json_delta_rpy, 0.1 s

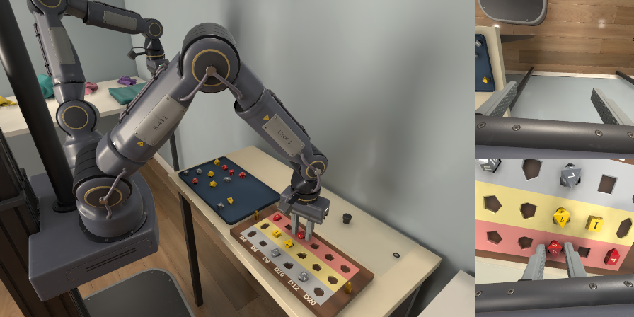R 467 -397 813, 5 1 -100, -36 93 0, 28. L 371 329 1039, 0 0 -100, 0 100 0, 110. Base. Camera 32 -793 1363, 46 74 -49, 84 -53 -2

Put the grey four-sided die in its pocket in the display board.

{"right": {"position": {"x": -0.4, "y": 0.9, "z": 7.7}, "rotation": {"roll": 0.6, "pitch": 0.5, "yaw": 0.0}, "grip": 0.32}}
